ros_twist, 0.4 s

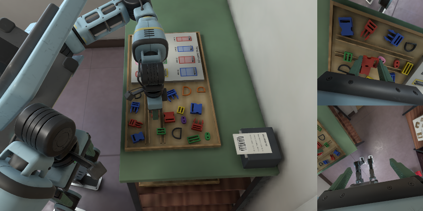R 396 -173 311, 0 0 -100, 0 -100 0, 110. L 456 200 56, 0 0 -100, -38 93 0, 42. Base. Camera 641 -337 907, -17 55 -82, 96 27 -2

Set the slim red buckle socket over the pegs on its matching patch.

right_twist: {linear: {x: 0.000, y: 0.000, z: 0.000}, angular: {x: 0.00, y: 0.00, z: 0.00}}
right_gripper: {position: 0.110}
left_twist: {linear: {x: 0.009, y: 0.166, z: 0.031}, angular: {x: 0.01, y: 0.01, z: 1.57}}
left_gripper: {position: 0.032}
cmd_vel: {linear: {x: 0.000, y: 0.000}, angular: {z: 0.000}}
